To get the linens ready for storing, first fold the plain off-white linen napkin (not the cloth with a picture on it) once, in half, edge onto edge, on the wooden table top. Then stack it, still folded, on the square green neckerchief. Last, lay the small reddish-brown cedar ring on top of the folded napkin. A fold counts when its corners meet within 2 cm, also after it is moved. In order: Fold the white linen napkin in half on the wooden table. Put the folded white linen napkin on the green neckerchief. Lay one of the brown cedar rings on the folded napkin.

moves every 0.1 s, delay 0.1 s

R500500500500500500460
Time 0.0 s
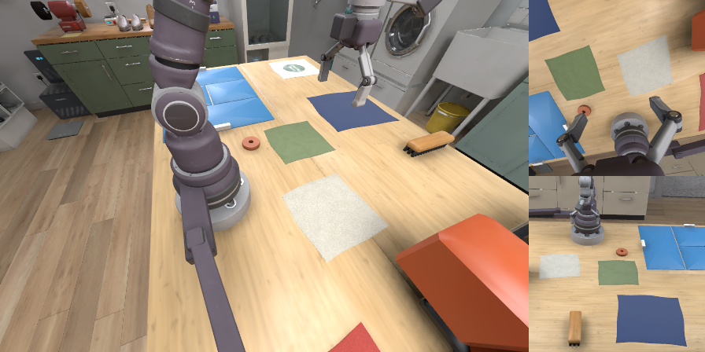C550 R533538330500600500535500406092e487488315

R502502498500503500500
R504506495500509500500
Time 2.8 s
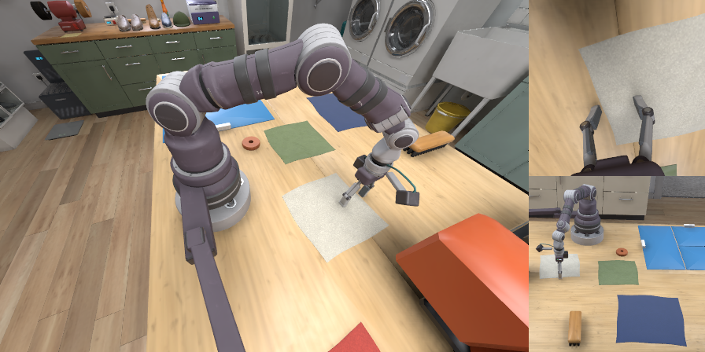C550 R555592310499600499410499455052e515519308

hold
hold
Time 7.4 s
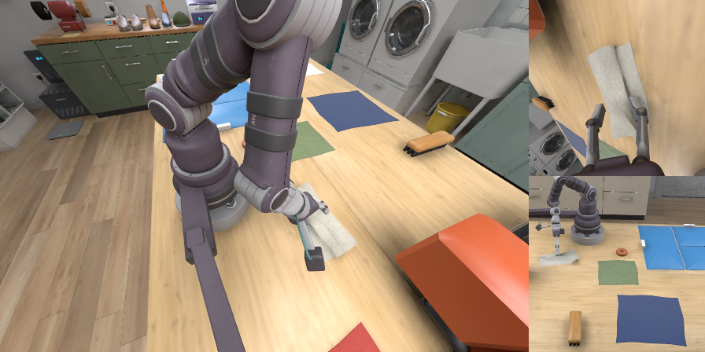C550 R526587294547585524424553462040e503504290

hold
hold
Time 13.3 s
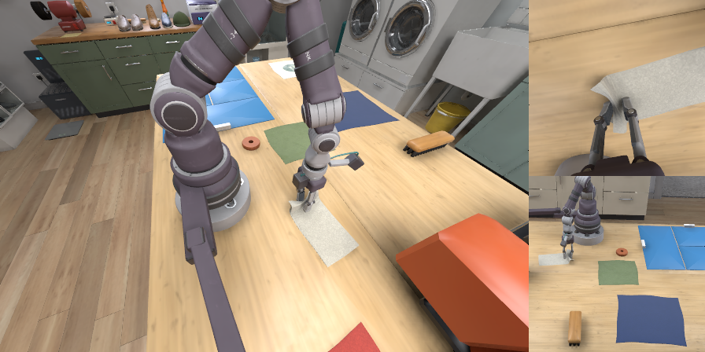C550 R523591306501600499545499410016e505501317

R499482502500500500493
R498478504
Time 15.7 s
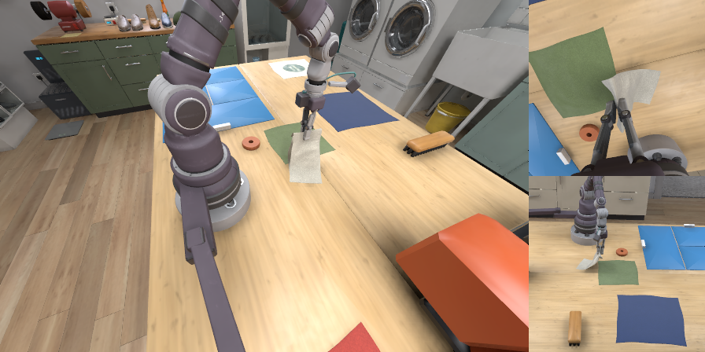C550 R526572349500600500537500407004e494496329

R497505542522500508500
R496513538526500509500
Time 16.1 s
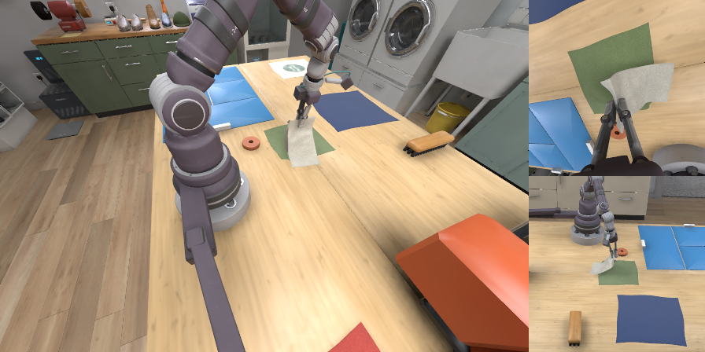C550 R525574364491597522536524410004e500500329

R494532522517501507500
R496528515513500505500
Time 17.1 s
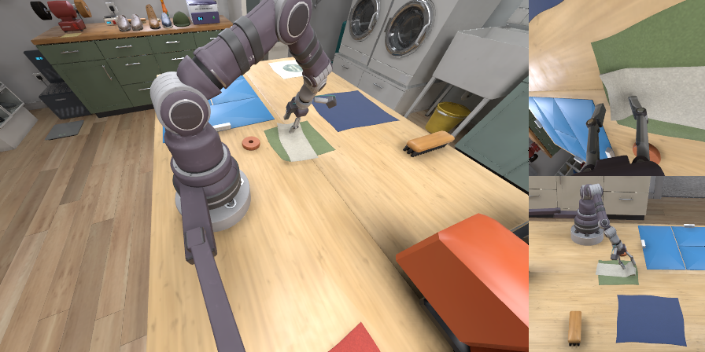C550 R520585379483589543533546417043e506511332

R497496508482500493500
R500490501480500492500
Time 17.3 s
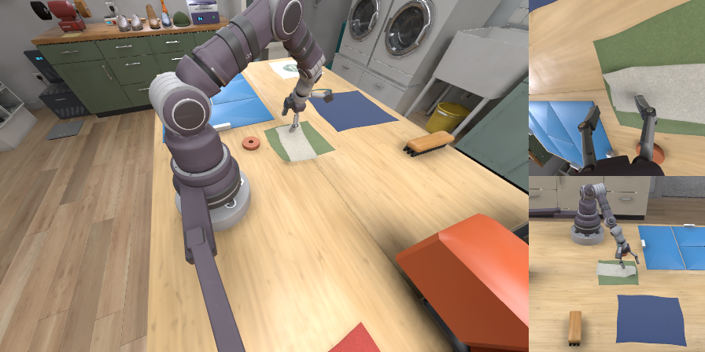C550 R520585381486593534534537414061e504511336

R501485496481500492500
R502487495487500495500
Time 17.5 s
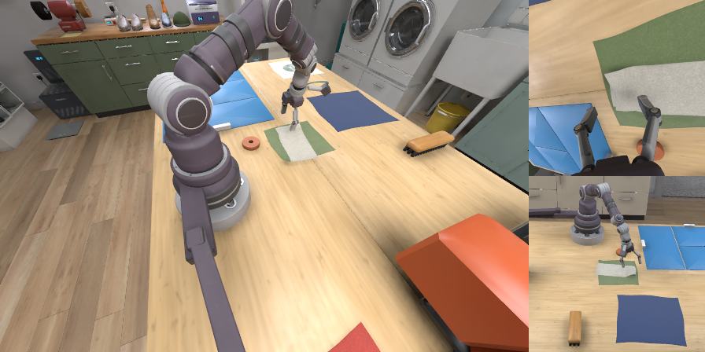C550 R519583382491597522536524410065e500511340

hold
hold
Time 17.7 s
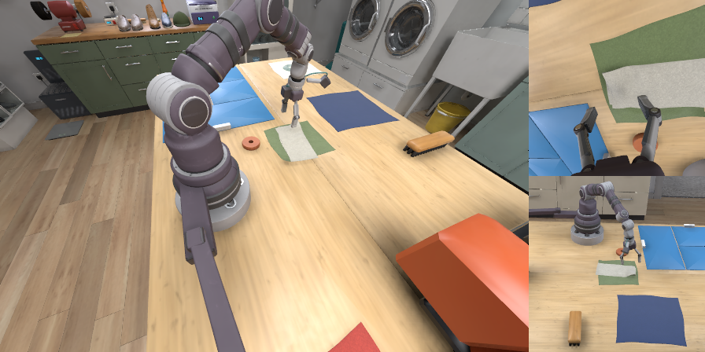C550 R520581381495599513536514408065e498510342

hold
R494496497499496499517
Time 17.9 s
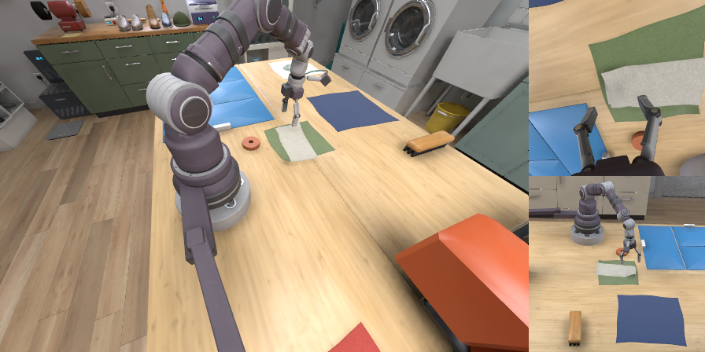C550 R520580381495599511536512408065e497510342

R486492492498491498500
R473492483497486497500
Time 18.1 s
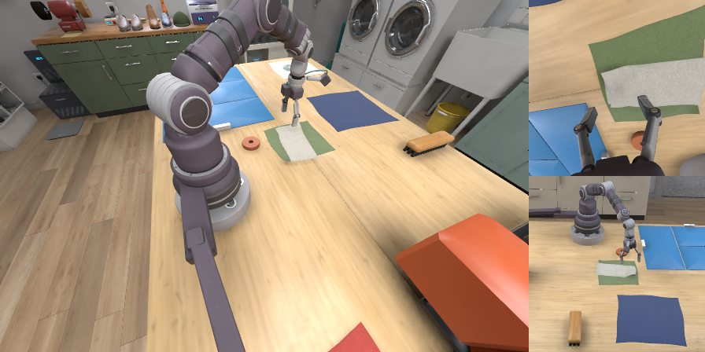C550 R519580381495599511538512408065e497510342

R462495476497483497500e473471493
R454499471496481497500
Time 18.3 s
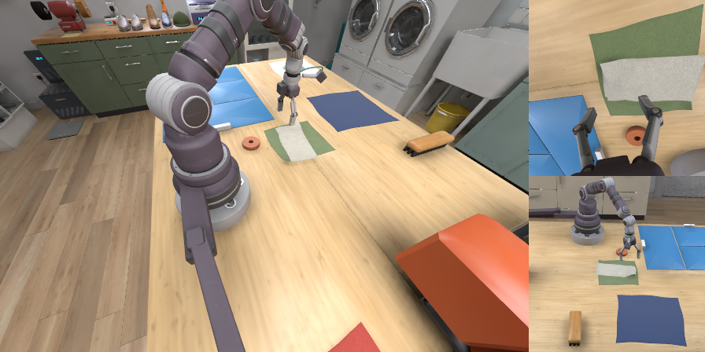C550 R515578378497600509545509411070e494505341

R452502469495479497500
R454507470495479498500
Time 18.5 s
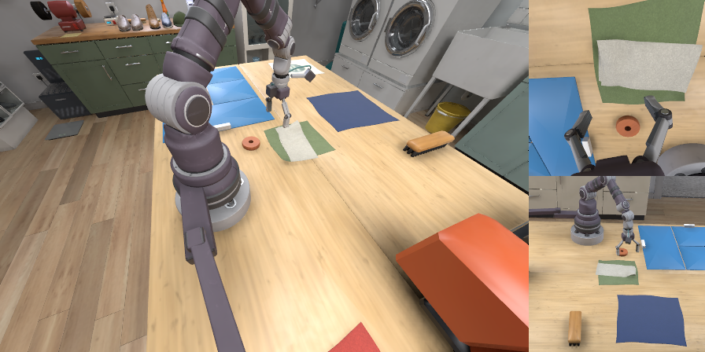C550 R507578373498600507555507417082e488500339

R458511473495481498500
R469512480496487499500
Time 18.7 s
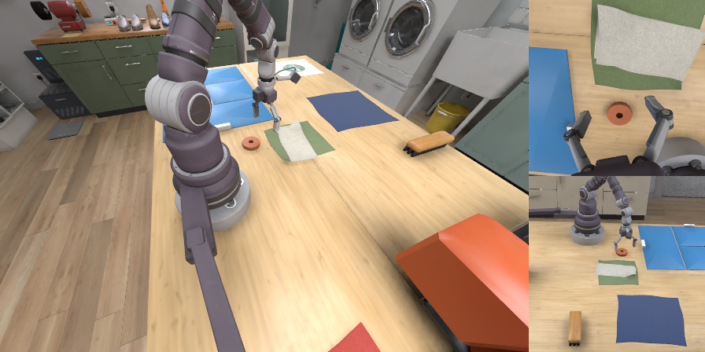C550 R498579368499600503566503425082e483496338

R480512487498493500500
R490508493
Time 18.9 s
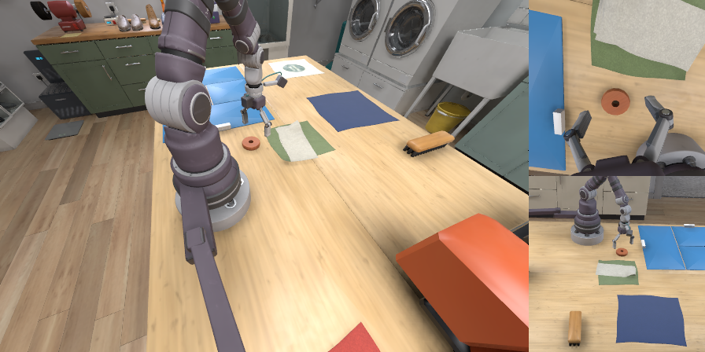C550 R492581363500600501573500432082e481495337

hold
hold
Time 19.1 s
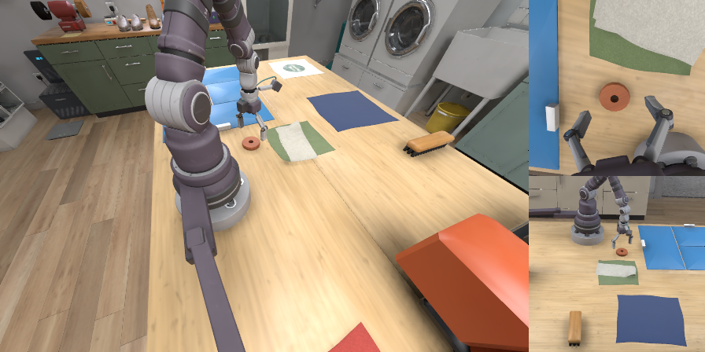C550 R490583362500600500575500434082e480495338

hold
R500507501
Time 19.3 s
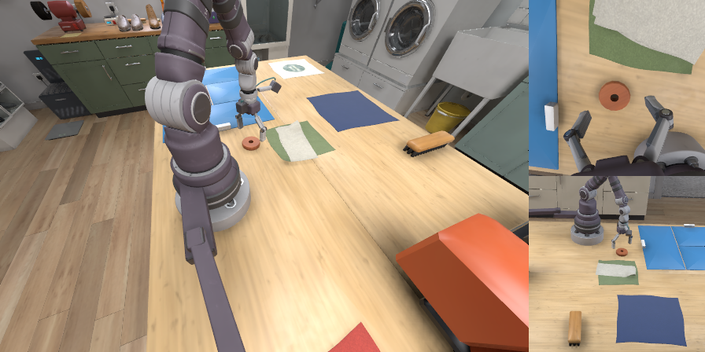C550 R489583362500600500575500434082e480495338

R499513502
R499519502
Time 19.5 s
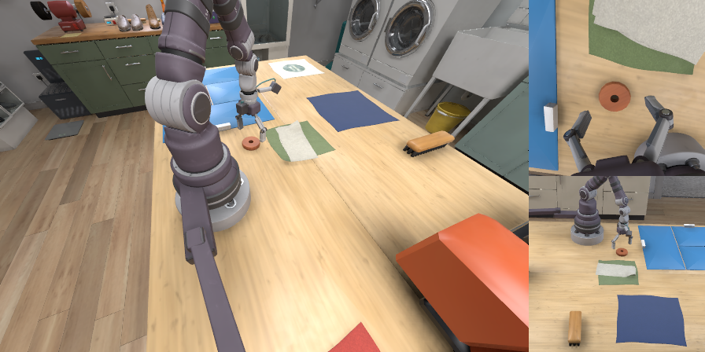C550 R489584362500600500575500434082e480496338

R499520502
R500517501
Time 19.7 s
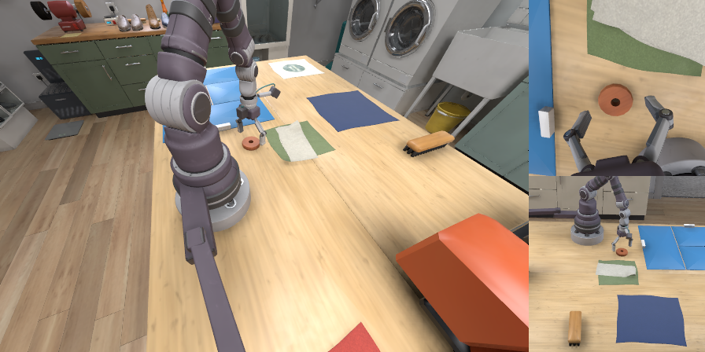C550 R489588362500600500575500434082e481498341

R500512500
R500506500
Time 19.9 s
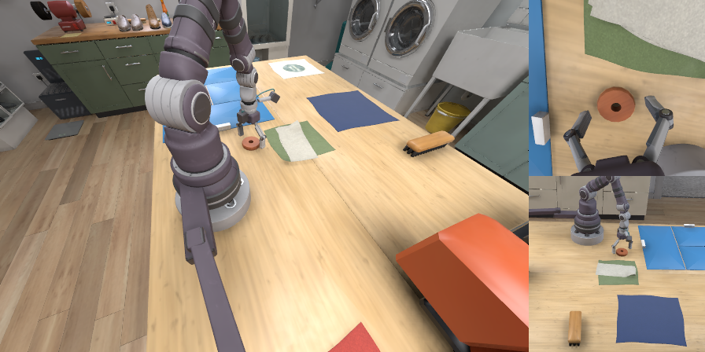C550 R489591362500600500575500434082e482500343

hold
hold
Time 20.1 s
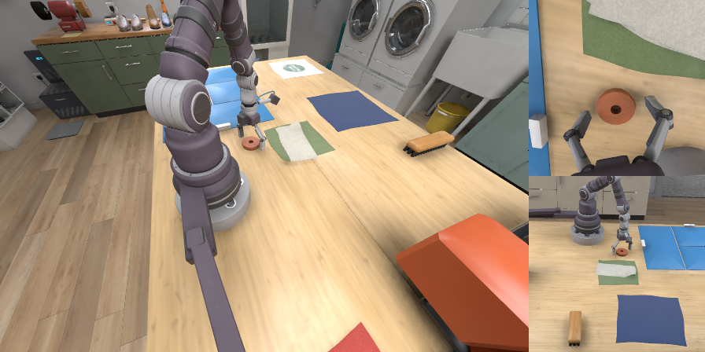C550 R489592362500600500575500434082e482501344

R500500500500500500460
R500499500500500500460
R500499500500500500460
hold
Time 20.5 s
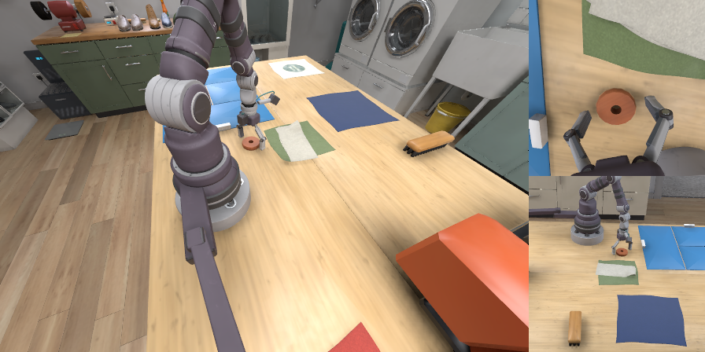C550 R489592362500600500575500434082e482501344

R500500500500500500460
R500500500500500500460
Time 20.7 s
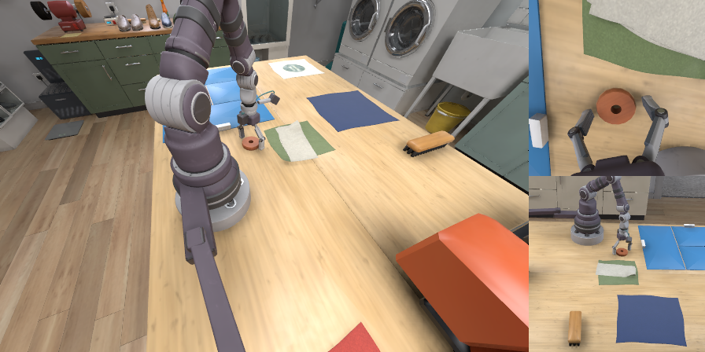C550 R489592362500600500575500434071e482501344

R500500500500500500460
R500500500500500500490
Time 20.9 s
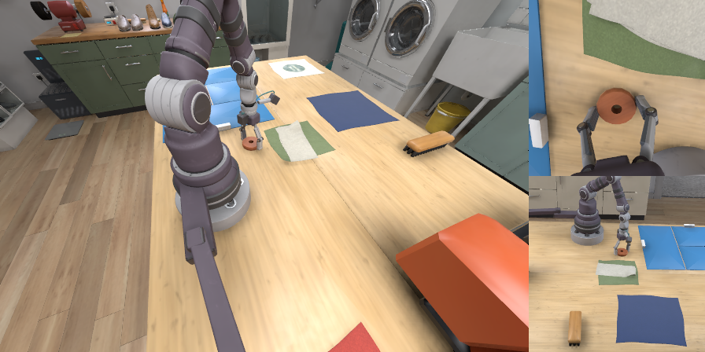C550 R489592362500600500575500434057e482501344

R500500500500500500490
R500500500500500500490
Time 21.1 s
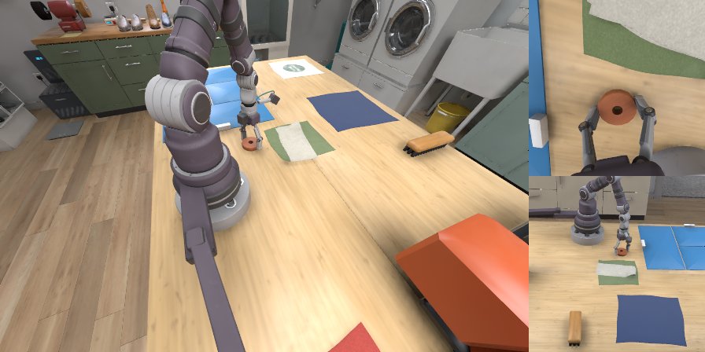C550 R489592362500600500575500434055e482501344

R500500500500500500490
R500497500
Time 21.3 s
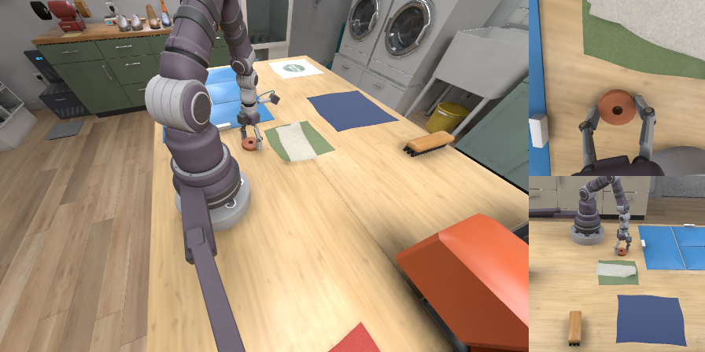C550 R489592362500600500575500434054e482501344

R500492500
R500484500
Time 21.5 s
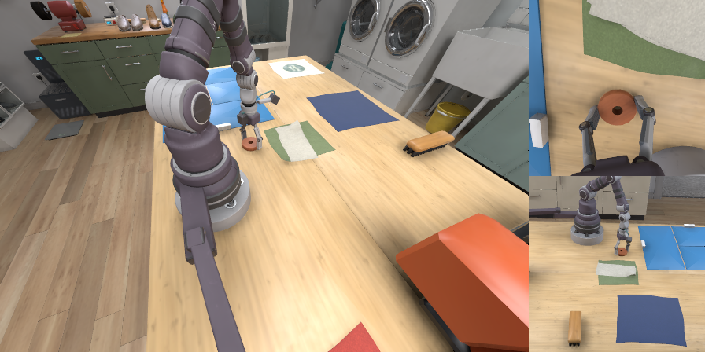C550 R489591362500600500575500434054e482501343

R500479500
R500484500
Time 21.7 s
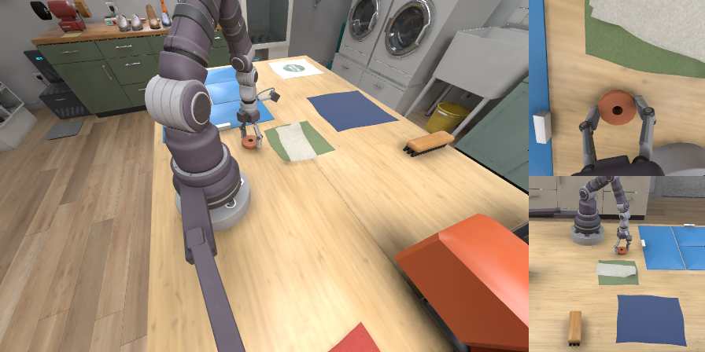C550 R489589362500600500575500434054e481499342

R500492500
hold
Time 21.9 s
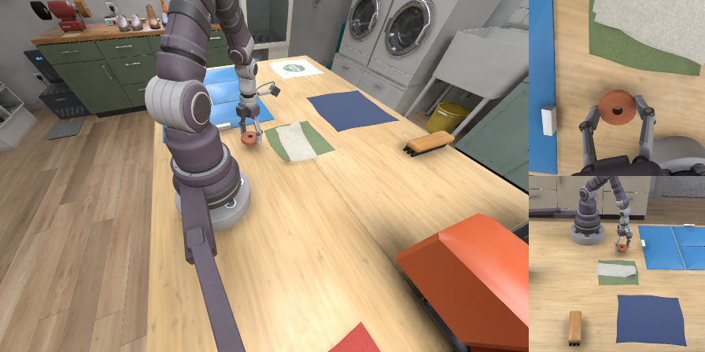C550 R489585362500600500575500434054e481497340

hold
hold
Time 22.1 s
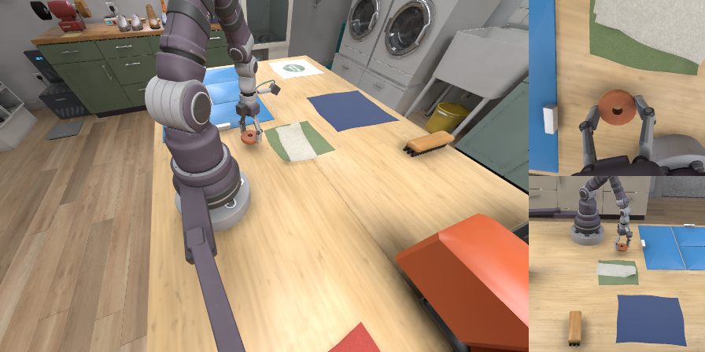C550 R489585362500600500575500434054e481496339

R509494501
R520488502
R536487503
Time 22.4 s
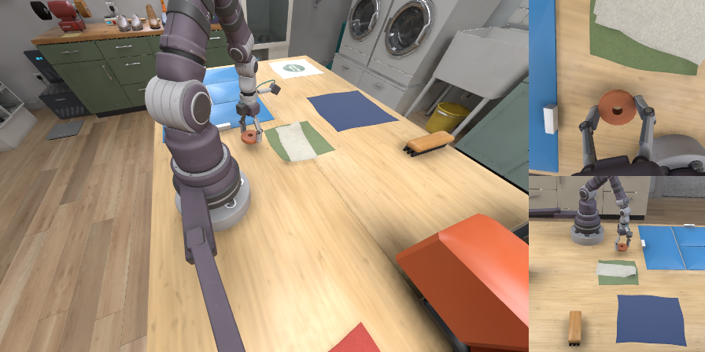C550 R490584362500600500575500434054e481496339

R549491504
R558496504
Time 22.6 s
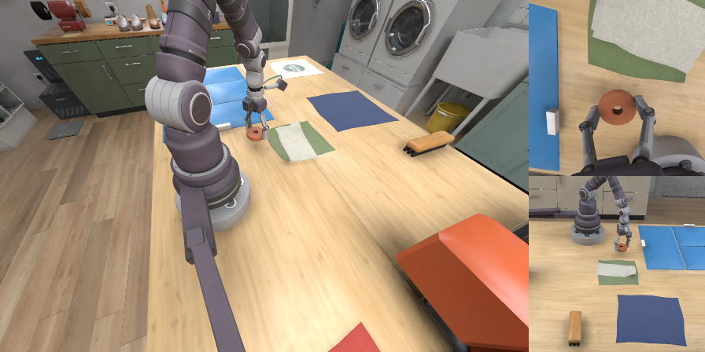C550 R495581363500600500575501434054e482496338

R560500504
R557507504
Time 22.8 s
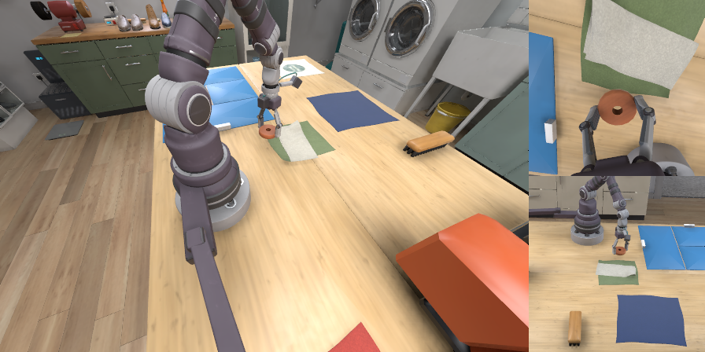C550 R506580364499600500575501434054e487498338

R551515504
R534520502
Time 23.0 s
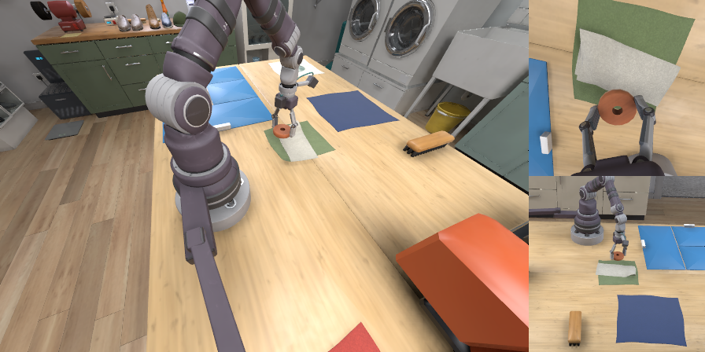C550 R517581365499600500575501433054e492502339

R518521501
R506518501
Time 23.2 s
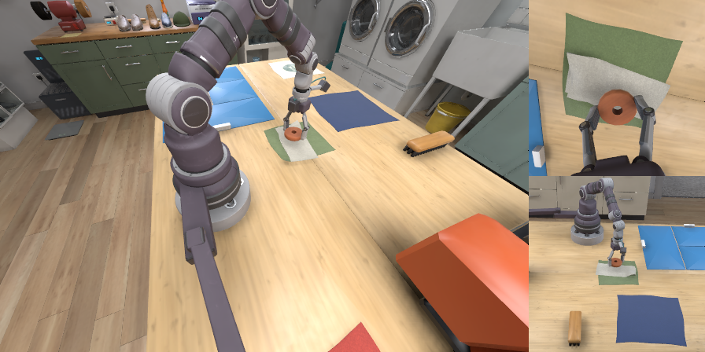C550 R524585365499600500575500434054e497508340

R501513501
R500508500
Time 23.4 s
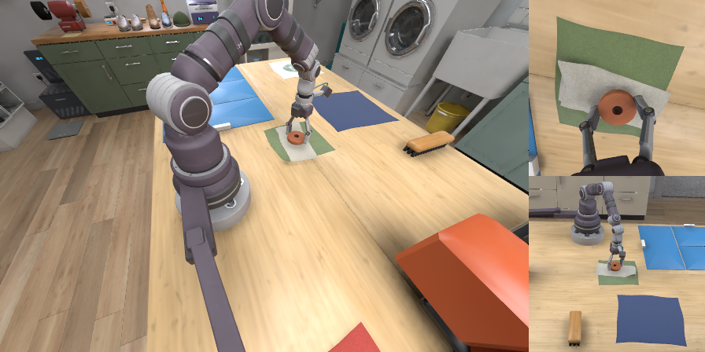C550 R526588365500600500575500434054e498510341

R500505500
hold
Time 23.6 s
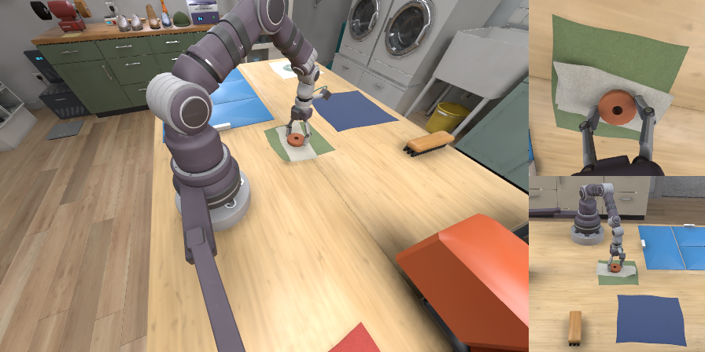C550 R526590365500600500575500434054e499511341

hold
hold
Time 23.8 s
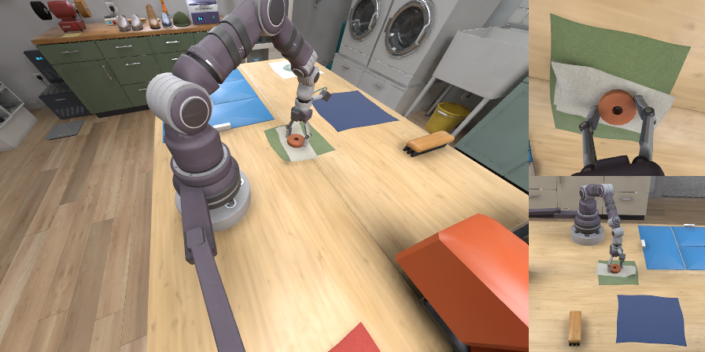C550 R526591365500600500575500434054e499512342

R499500500500500500523
hold
hold
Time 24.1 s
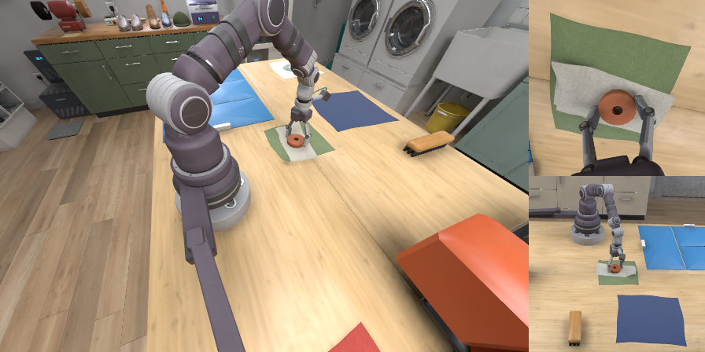C550 R526591365500600500575500434054e499512342

hold
hold
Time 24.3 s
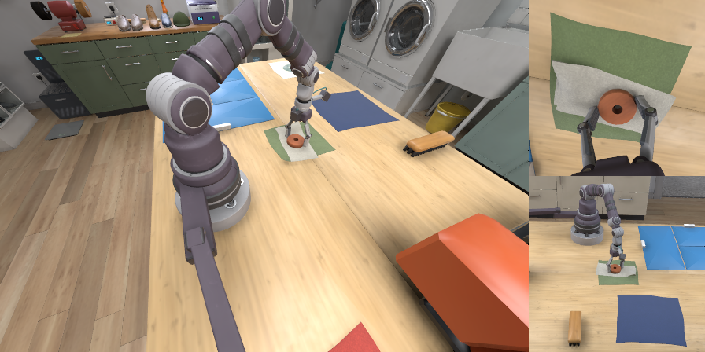C550 R526591365500600500575500434061e499512342

hold
hold
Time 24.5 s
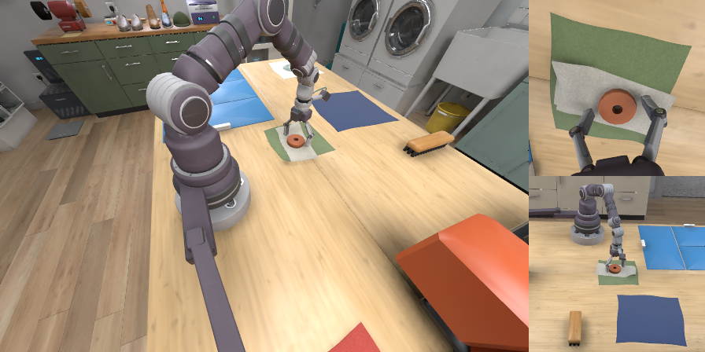C550 R526591365500600500575500434077e499512342

hold
R500499500
R500494500
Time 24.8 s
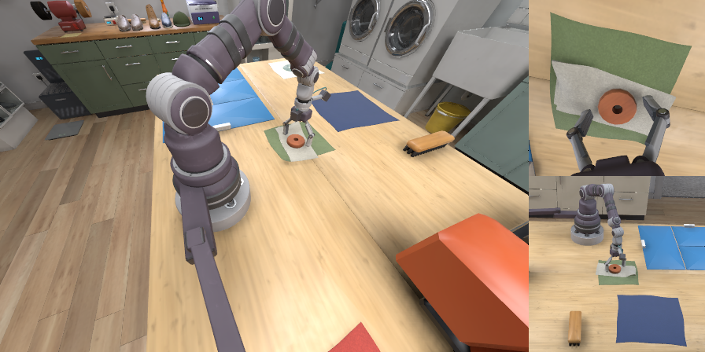C550 R526591365500600500575500434077e499512342

R500486500
R500472500
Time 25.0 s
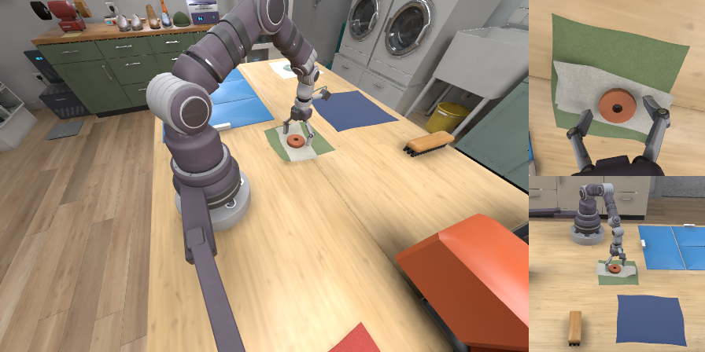C550 R526589365500600500575500434077e499511341

R500460500
R501451501
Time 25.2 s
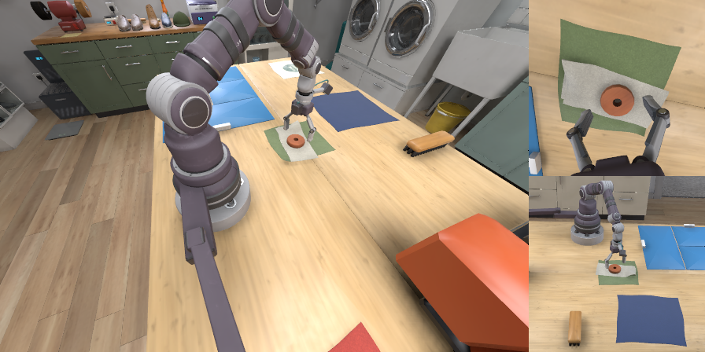C550 R526584365500600500575500434077e498509340

R500449500
R500456500
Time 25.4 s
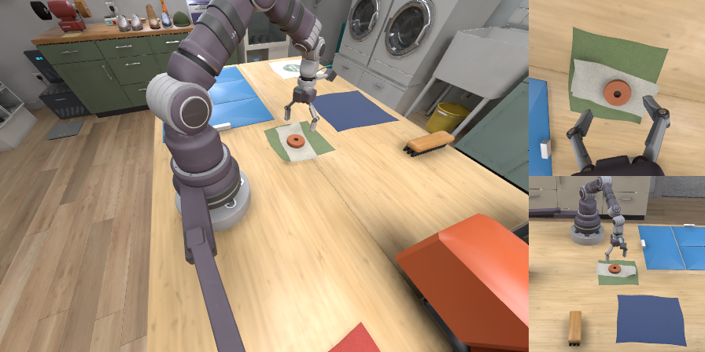C550 R526575365500600500575500434077e496504338

R500466500
R500481500
